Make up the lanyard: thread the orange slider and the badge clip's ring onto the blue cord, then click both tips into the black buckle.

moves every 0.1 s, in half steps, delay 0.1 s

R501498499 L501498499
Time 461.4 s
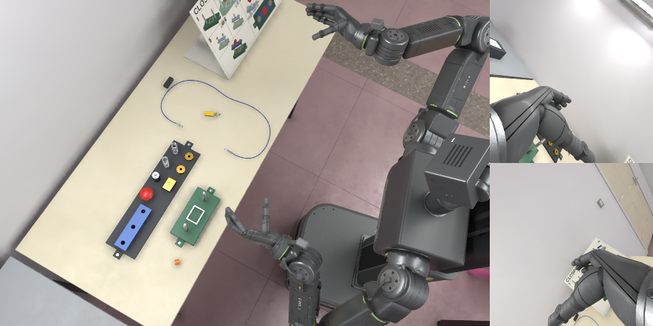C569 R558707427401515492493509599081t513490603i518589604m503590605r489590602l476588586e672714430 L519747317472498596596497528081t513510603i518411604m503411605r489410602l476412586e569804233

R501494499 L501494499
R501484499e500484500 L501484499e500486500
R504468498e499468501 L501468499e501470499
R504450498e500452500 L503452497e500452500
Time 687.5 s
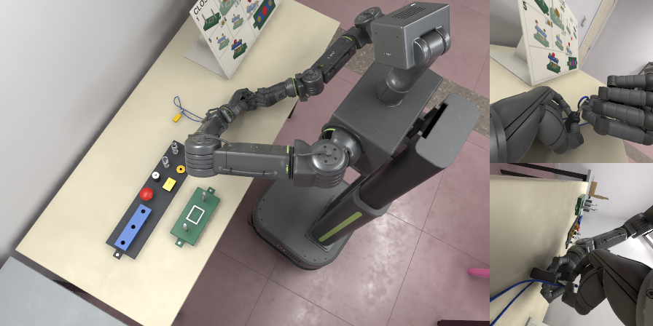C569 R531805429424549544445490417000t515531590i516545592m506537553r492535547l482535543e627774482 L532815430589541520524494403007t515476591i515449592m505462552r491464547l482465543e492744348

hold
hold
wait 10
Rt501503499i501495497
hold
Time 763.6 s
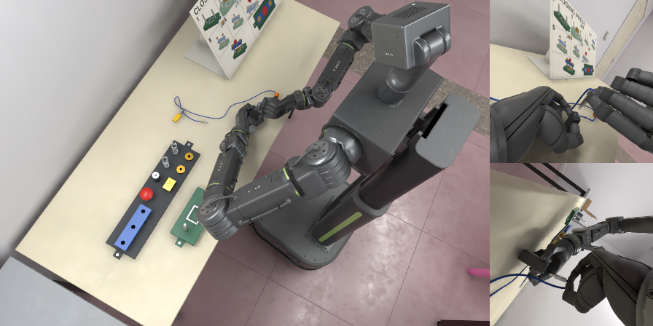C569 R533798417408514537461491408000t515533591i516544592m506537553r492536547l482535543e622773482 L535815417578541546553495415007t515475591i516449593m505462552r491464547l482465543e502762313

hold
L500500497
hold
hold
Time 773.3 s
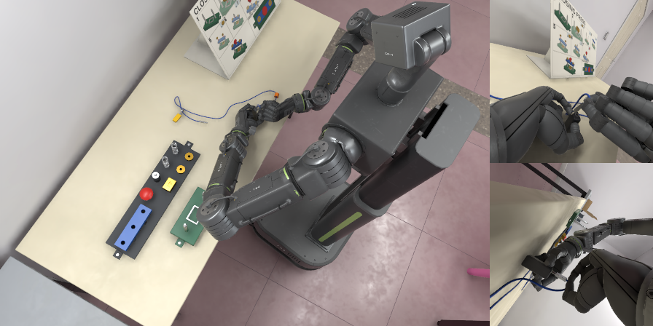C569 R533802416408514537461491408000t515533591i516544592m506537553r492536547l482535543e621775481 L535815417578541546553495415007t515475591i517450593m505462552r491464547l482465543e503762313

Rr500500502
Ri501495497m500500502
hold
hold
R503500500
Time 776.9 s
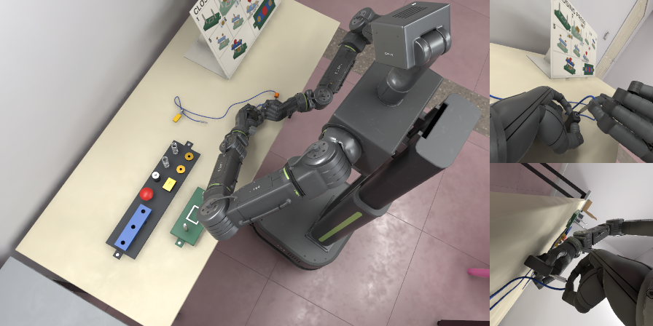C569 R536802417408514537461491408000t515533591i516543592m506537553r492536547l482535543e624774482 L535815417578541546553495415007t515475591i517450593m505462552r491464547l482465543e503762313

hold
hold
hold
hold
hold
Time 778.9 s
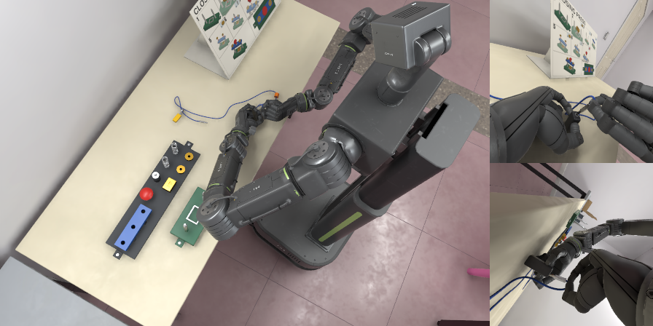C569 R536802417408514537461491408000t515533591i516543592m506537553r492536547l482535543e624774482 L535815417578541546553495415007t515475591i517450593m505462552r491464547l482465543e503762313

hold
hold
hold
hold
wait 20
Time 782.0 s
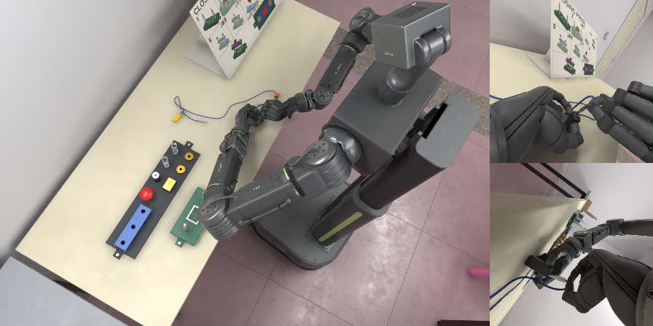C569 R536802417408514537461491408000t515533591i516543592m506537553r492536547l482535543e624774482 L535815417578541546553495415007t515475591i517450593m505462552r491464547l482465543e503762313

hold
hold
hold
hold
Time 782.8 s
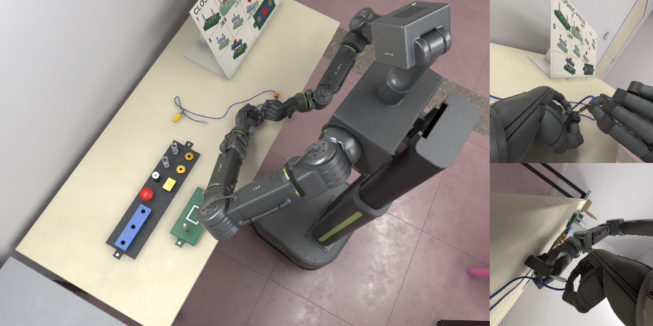C569 R536802417408514537461491408000t515533591i516543592m506537553r492536547l482535543e624774482 L535815417578541546553495415007t515475591i517450593m505462552r491464547l482465543e503762313

R501496499
R500494500
R496492499495500490500
R490490499492498479500
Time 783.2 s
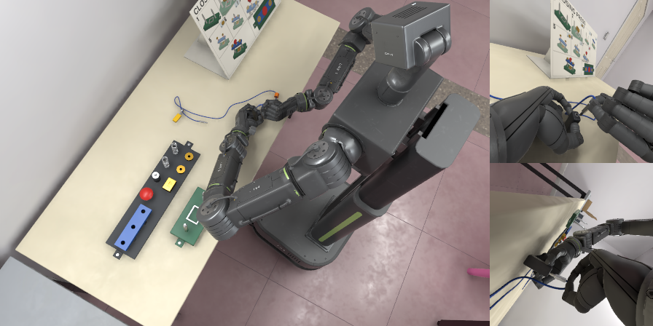C569 R535801417409516537461491408000t515533591i516543592m506537553r492536547l482535543e623774482 L535815417578541546553495415007t515475591i517450593m505462552r491464547l482465543e503762313

R484492499485496468500
R483494498484496461500
R486496498484496461500e453456523
R490496496485496465500t500507496e454456521
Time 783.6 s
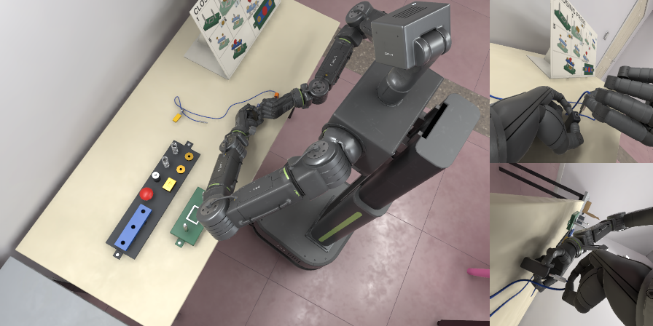C569 R532801416413537533461491408000t515533591i516543592m506537553r492536547l482535543e617768485 L535815417578541546553495415007t515475591i517450593m505462552r491464547l482465543e503762313

R496496499490498478500
hold
R501500501498500496500
hold
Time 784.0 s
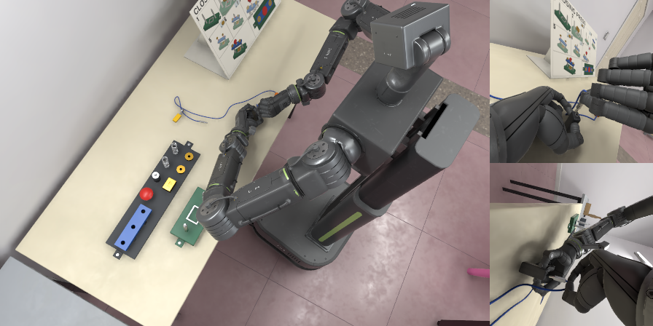C569 R532801416417547531461491408000t515533591i516543592m506537553r492536547l482535543e614765487 L535815417578541546553495415007t515475591i517450593m505462552r491464547l482465543e503762313

hold
R501498499
hold
hold
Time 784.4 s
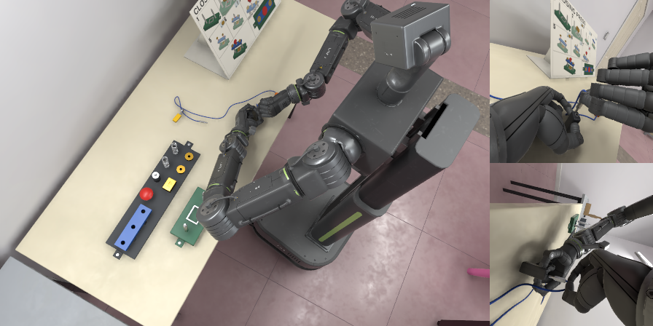C569 R532801416417547531461491408000t515533591i516543592m506537553r492536547l482535543e614764487 L535815417578541546553495415007t515475591i517450593m505462552r491464547l482465543e503762313

hold
hold
R504500501
R506502500
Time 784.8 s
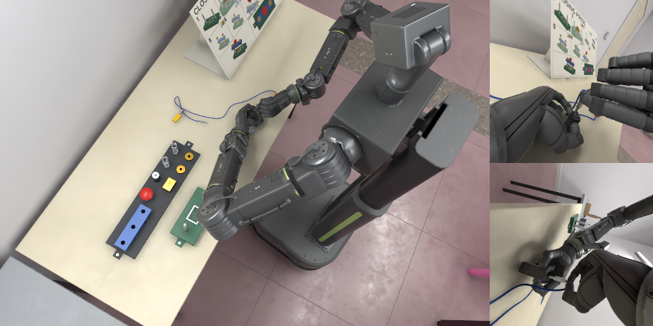C569 R532801416417547531461491408000t515533591i516543592m506537553r492536547l482535543e614764487 L535815417578541546553495415007t515475591i517450593m505462552r491464547l482465543e503762313

R508502500
hold
R506500500
hold
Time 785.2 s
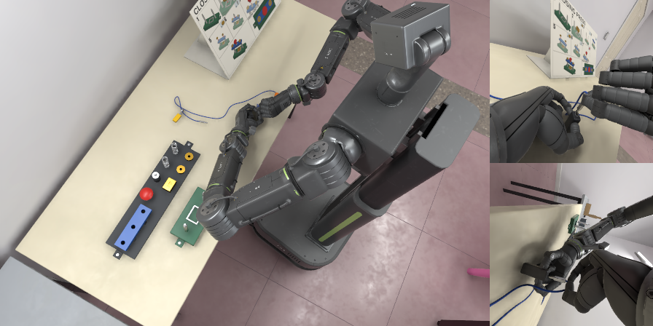C569 R533801416417547531461491408000t515533591i516543592m506537553r492536547l482535543e614765487 L535815417578541546553495415007t515475591i517450593m505462552r491464547l482465543e503762313

hold
hold
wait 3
R503500500
hold
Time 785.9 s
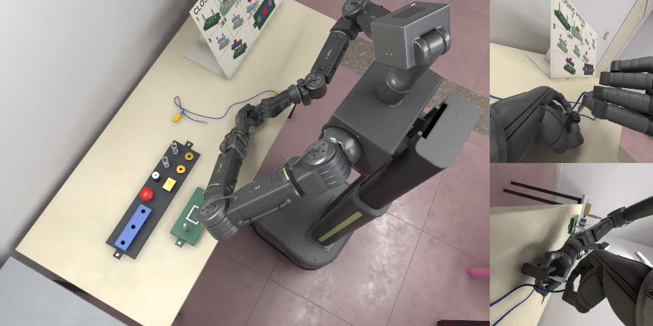C569 R533801416417547531461491408000t515533591i516543592m506537553r492536547l482535543e615765487 L535815417578541546553495415007t515475591i517450593m505462552r491464547l482465543e503762313

hold
R503500500
hold
hold
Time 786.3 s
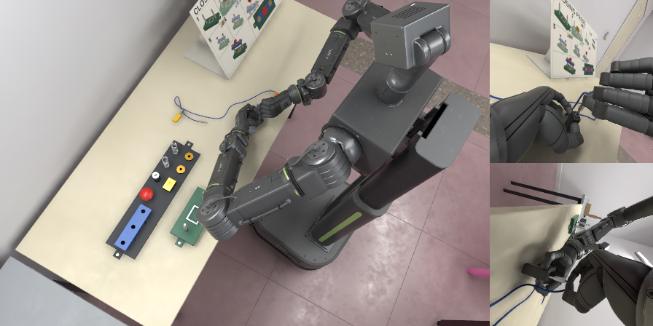C569 R533802416417547531461491408000t515533591i516543592m506537553r492536547l482535543e615765487 L535815417578541546553495415007t515475591i517450593m505462552r491464547l482465543e503762313

hold
hold
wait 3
R503500500
hold
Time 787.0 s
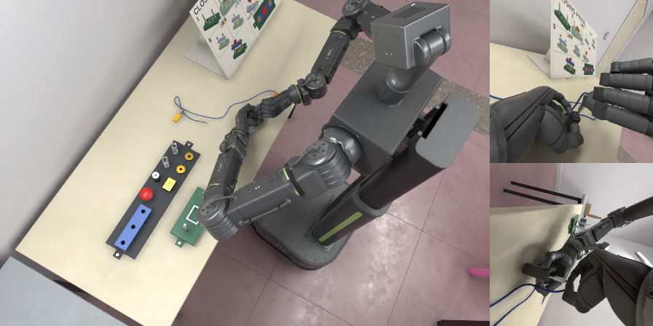C569 R533802416417547531461491408000t515533591i516543592m506537553r492536547l482535543e615765487 L535815417578541546553495415007t515475591i517450593m505462552r491464547l482465543e503762313

hold
hold
hold
hold
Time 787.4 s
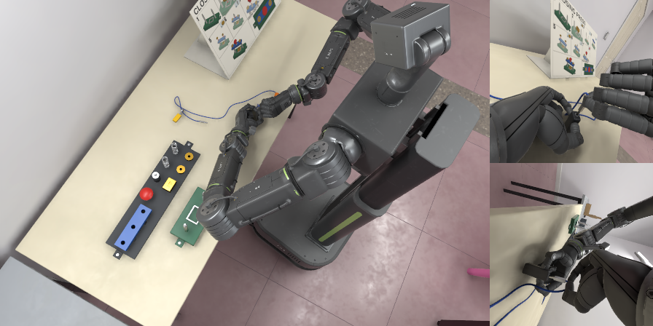C569 R533802416417547531461491408000t515533591i516543592m506537553r492536547l482535543e615765487 L535815417578541546553495415007t515475591i517450593m505462552r491464547l482465543e503762313

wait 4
R501500499
hold
hold
R500500500
hold
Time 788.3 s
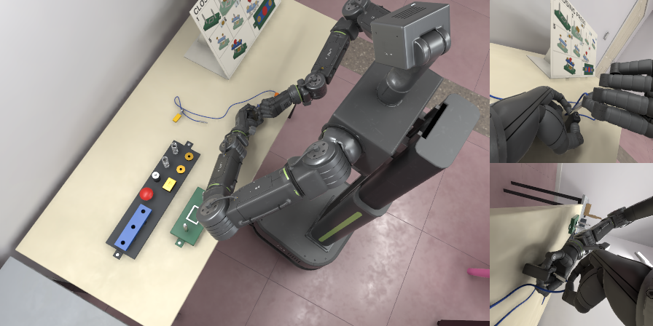C569 R533802416417547531461491408000t515533591i516543592m506537553r492536547l482535543e615765487 L535815417578541546553495415007t515475591i517450593m505462552r491464547l482465543e503762313

Rt500505497i501495497
Rt500504498i501496498m500500501r500499501l501500501
Rm499500502r500499502
Rm499500503l501499502
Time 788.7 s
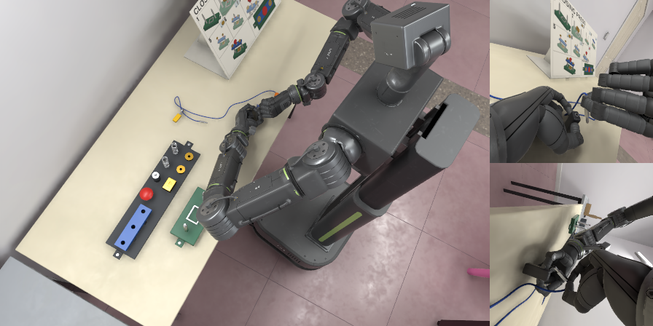C569 R533802416417547531461491408000t515533591i516544592m506537554r492536548l482535544e615765487 L535815417578541546553495415007t515475591i517450593m505462552r491464547l482465543e503762313

hold
hold
hold
Ri500496497
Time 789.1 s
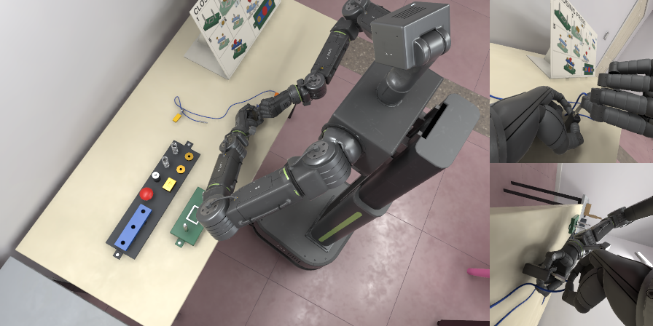C569 R533802416417547531461491408000t515533591i516544593m505537556r492535550l482534545e615765487 L535815417578541546553495415007t515475591i517450593m505462552r491464547l482465543e503762313

hold
hold
Ri501495497
Rt500505497
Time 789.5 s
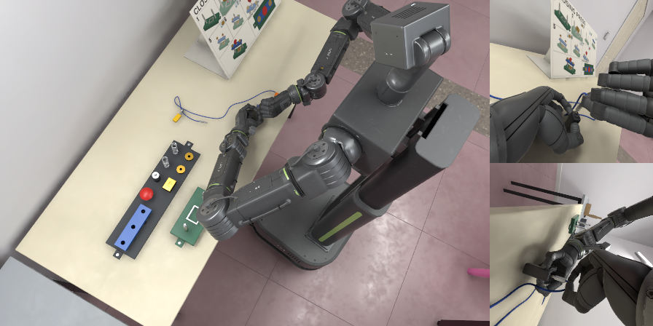C569 R533802416417547531461491408000t515533591i516544592m505537556r492535550l482534545e615765487 L535815417578541546553495415007t515475591i517450593m505462552r491464547l482465543e503762313

Rm500500499
Rl500501499
Rr500500499
hold
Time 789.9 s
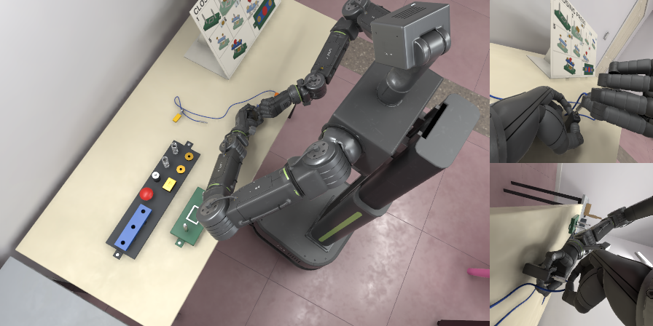C569 R533802416417547531461491408000t515533591i516544592m505537555r492535550l482534545e615765487 L535815417578541546553495415007t515475591i517450593m505462552r491464547l482465543e503762313

hold
Rm500500499
Rt500506497
hold
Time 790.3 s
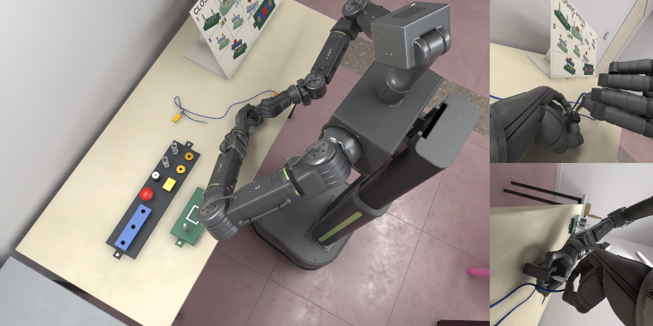C569 R533802416417547531461491408000t515533591i516544592m505537554r492535549l482535544e615765487 L535815417578541546553495415007t515475591i517450593m505462552r491464547l482465543e503762313

Ri501494496r500500499
Rl500500499
Rm500500499
hold
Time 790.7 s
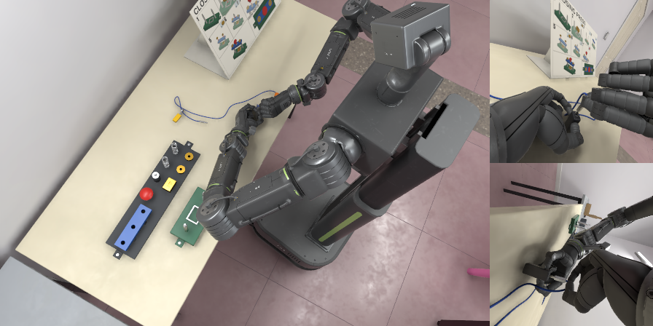C569 R533802416417547531461491408000t515533591i516544592m505537554r492535548l482535543e615765487 L535815417578541546553495415007t515475591i517450593m505462552r491464547l482465543e503762313

Rr499501499
hold
hold
hold
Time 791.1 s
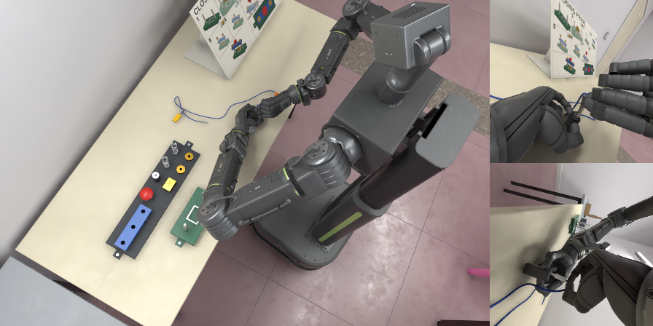C569 R533802416417547531461491408000t515533591i516544592m505537553r491536547l482535543e615765487 L535815417578541546553495415007t515475591i517450593m505462552r491464547l482465543e503762313

hold
R503496500t500507497i501493496m500501499
R503494500
hold
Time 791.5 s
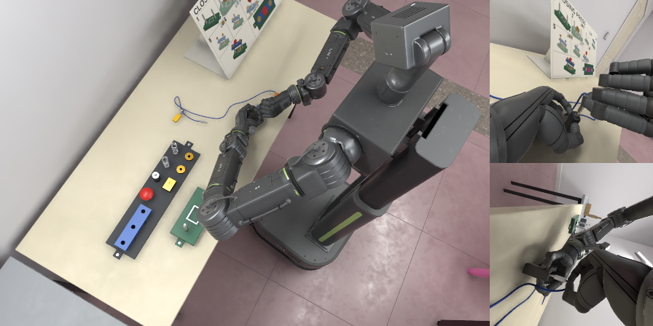C569 R533802416417547531461491408000t515533591i516544592m505538553r491536547l482535543e615765487 L535815417578541546553495415007t515475591i517450593m505462552r491464547l482465543e503762313

hold
hold
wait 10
R503500497
hold
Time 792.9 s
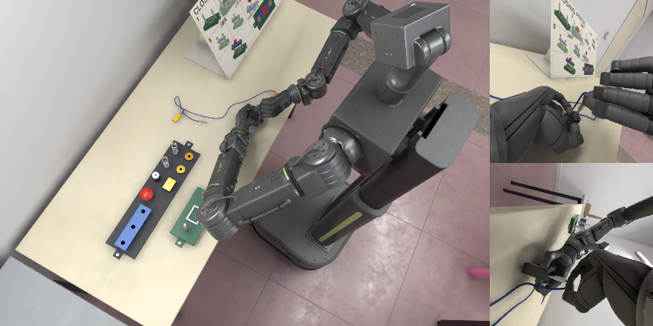C569 R533801416417547531461491408000t515533591i516544592m505538552r491536547l482535543e615765487 L535815417578541546553495415007t515475591i517450593m505462552r491464547l482465543e503762313

R501502499
hold
hold
R503500500
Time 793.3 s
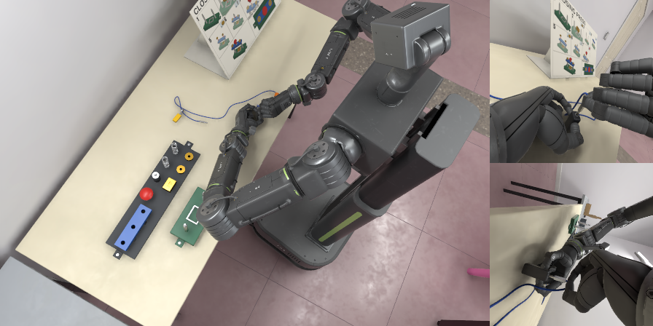C569 R533802416417547531461491408000t515533591i516544592m505538552r491536547l482535543e615765487 L535815417578541546553495415007t515475591i517450593m505462552r491464547l482465543e503762313

R503502500
hold
hold
hold
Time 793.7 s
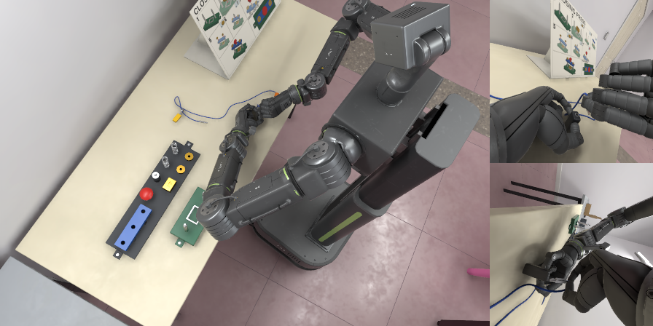C569 R533802416417547531461491408000t515533591i516544592m505538552r491536547l482535543e615765487 L535815417578541546553495415007t515475591i517450593m505462552r491464547l482465543e503762313

hold
hold
hold
hold
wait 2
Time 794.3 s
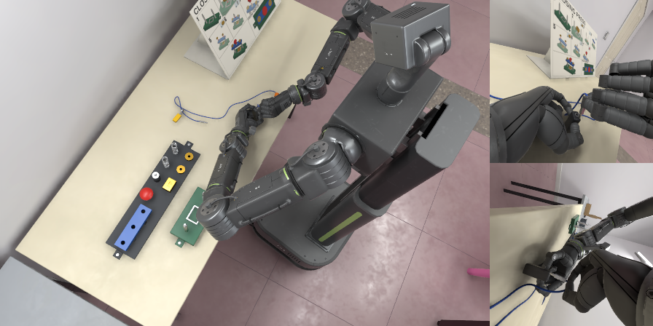C569 R533802416417547531461491408000t515533591i516544592m505538552r491536547l482535543e615765487 L535815417578541546553495415007t515475591i517450593m505462552r491464547l482465543e503762313

hold
hold
hold
hold
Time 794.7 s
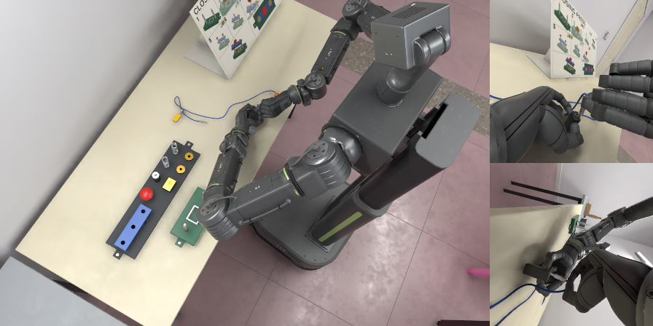C569 R533802416417547531461491408000t515533591i516544592m505538552r491536547l482535543e615765487 L535815417578541546553495415007t515475591i517450593m505462552r491464547l482465543e503762313

hold
hold
hold
hold
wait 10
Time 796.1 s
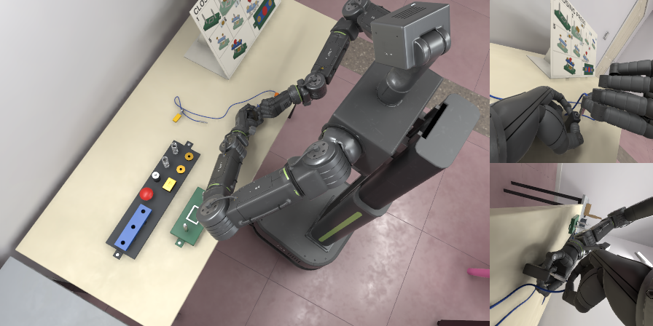C569 R533802416417547531461491408000t515533591i516544592m505538552r491536547l482535543e615765487 L535815417578541546553495415007t515475591i517450593m505462552r491464547l482465543e503762313

R501496499 L501498499500496500500
R501494499 L501496499500492500500
R501492499 L501496499500482500500
L504498498500472500500
R503494500 L505498497501466499500
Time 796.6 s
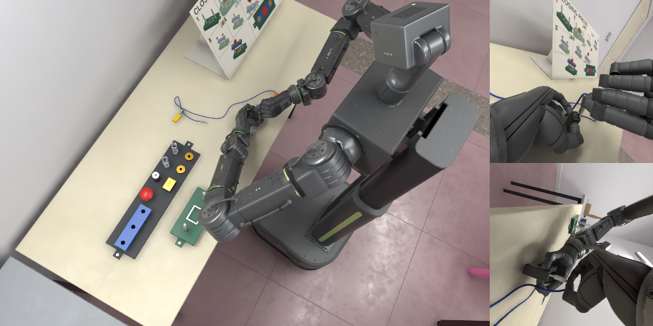C569 R533801416417547531461491408000t515533591i516544592m505538552r491536547l482535543e615765487 L535815417576541550556495418007t515475591i517450593m505462552r491464547l482465543e504764311

L504500496500462500500t501489495i501511494
L503500497500460500500t501487494i501513492
L503500497500462500500t501485493i501515491
L501502499500468500500t501483492i501516490e572546476
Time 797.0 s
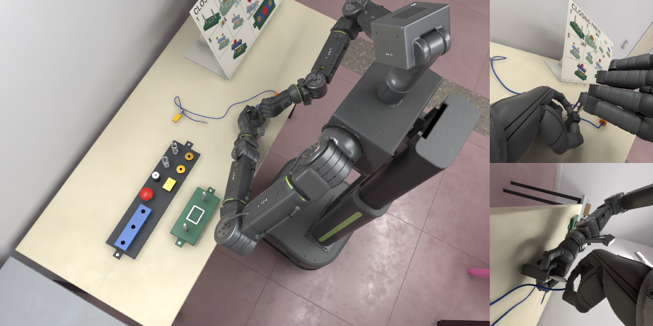C569 R533801416417547531461491408000t515533591i516544592m505538552r491536547l482535543e615765487 L535815417565541564572494431007t515475591i518450593m505462552r491464547l482465543e517773303

L500502497500476500500t502482490i501518488
L500502497500484500500t503480489i503519487
L501502499t502484492i503516490
Lt502483492
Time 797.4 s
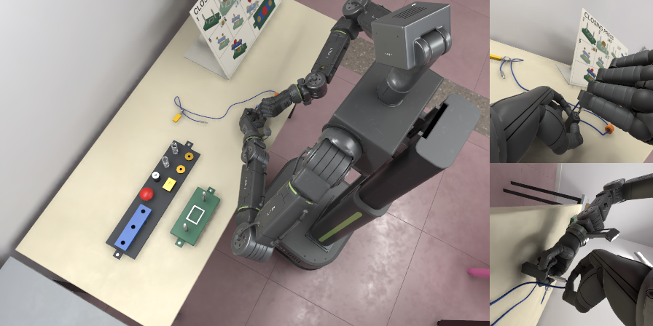C569 R533801416417547531461491408000t515533591i516544592m505538552r491536547l482535543e615764487 L535815417554541573582494443007t515475591i515450593m505462552r491464547l482465543e527780299

Lt502481490i504518488
Lt501480489i504519487
hold
hold
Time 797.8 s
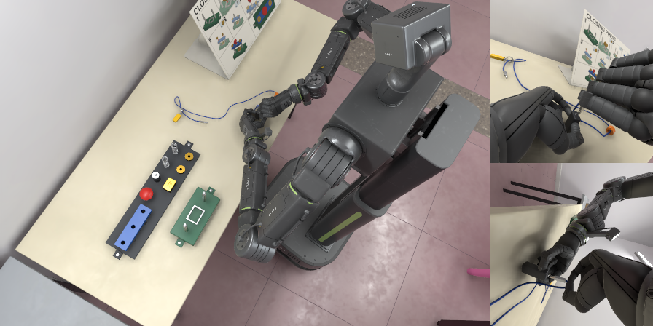C569 R533801416417547531461491408000t515533591i516544592m505538552r491536547l482535543e615765487 L535815417553541574583494444007t515475591i515450593m505462552r491464547l482465543e528780299

Lt502480489
hold
hold
R500500500
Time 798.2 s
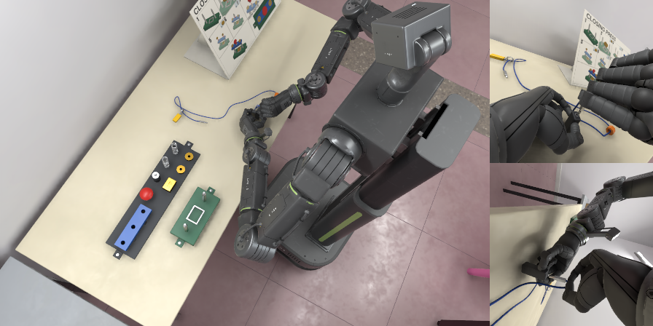C569 R533801416417547531461491408000t515533591i516544592m505538552r491536547l482535543e615765487 L535815417553541574583494444007t515475591i515450593m505462552r491464547l482465543e528780299

R499502499
hold
R501502499
R501502499
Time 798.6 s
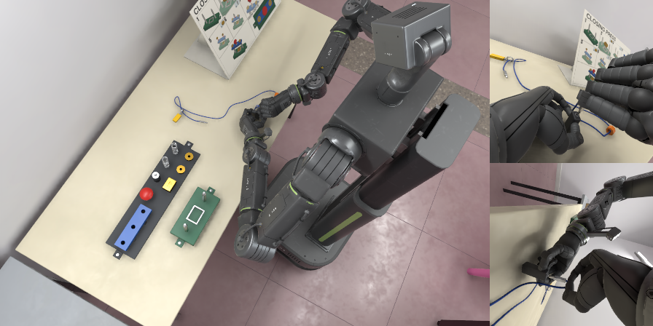C569 R533801416417547531461491408000t515533591i516544592m505538552r491536547l482535543e615765487 L535815417553541574583494444007t515475591i515450593m505462552r491464547l482465543e528780299

R503504500
hold
R503504500
R501504499
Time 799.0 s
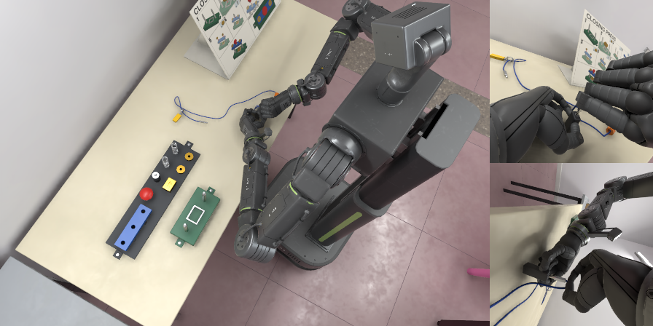C569 R533802416417547531461491408000t515533591i516544592m505538552r491536547l482535543e615765487 L535815417553541574583494444007t515475591i515450593m505462552r491464547l482465543e528780299

R501504499t500506497i501494496
hold
hold
Ri502493496
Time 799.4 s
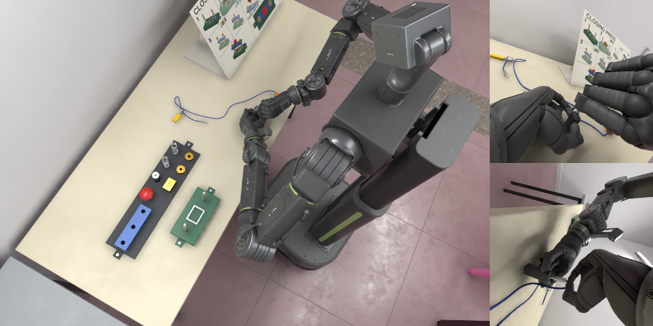C569 R533802416417547531461491408000t515533591i516544592m505538552r491536547l482535543e615765486 L535815417553541574583494444007t515475591i515450593m505462552r491464547l482465543e528780299

Rt501506496
hold
hold
Ri496495497
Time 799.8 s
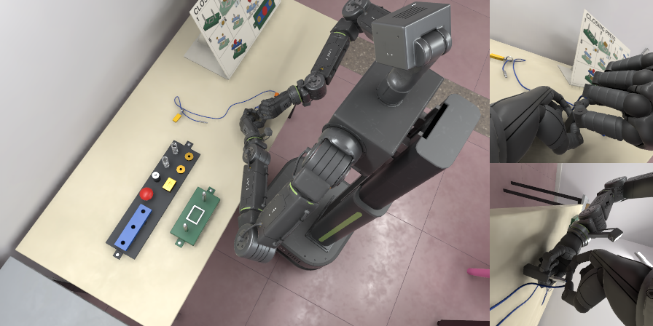C569 R533802416417547531461491408000t516533591i521542592m505538552r491536547l482535543e615765486 L535815417553541574583494444007t515475591i515450593m505462552r491464547l482465543e528780299

hold
Rt500507497
Rt501505498i501495497
Rt501504499i501497498m500499502r500499501l500500501
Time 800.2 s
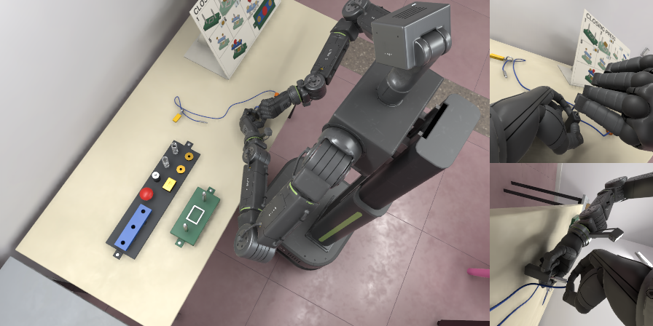C569 R533803416417547531461491408000t514533591i516543592m505538552r491536547l482535543e615766486 L535815417553541574583494444007t515475591i515450593m505462552r491464547l482465543e528780299

Rm500499503r500499502
Ri500496498m500499503l501499502
Rr500500502
Rt501504498m500500501
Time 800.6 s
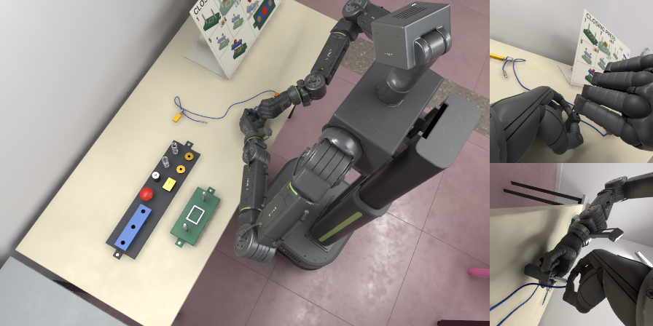C569 R533802416417547531461491408000t514533591i516544592m505537555r491535549l482534545e615766486 L535815417553541574583494444007t515475591i515450593m505462552r491464547l482465543e528780299

hold
hold
Ri501495497
hold
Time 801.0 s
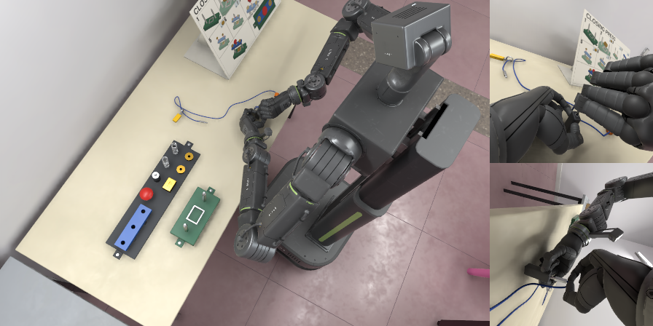C569 R533802416417547531461491408000t514533591i516544592m505537556r491535550l482534545e615766486 L535815417553541574583494444007t515475591i515450593m505462552r491464547l482465543e528780299

Rr500500499
hold
hold
Rt501505498m500500499l500501499
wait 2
Rr500500499
